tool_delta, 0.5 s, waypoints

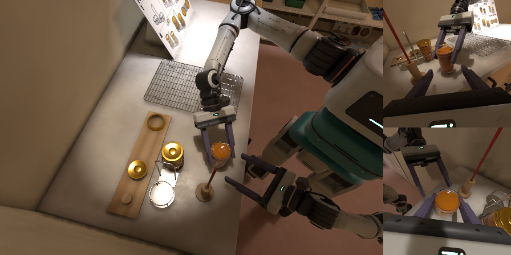R 125 640 238, 22 64 -74, -96 1 -28, 68. L 177 654 204, -72 37 58, 63 0 78, 92. Base. Camera 1621, 3 88 48, 100 -4 0

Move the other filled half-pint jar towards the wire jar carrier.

R498500501500500500490 L500500500 B500500500
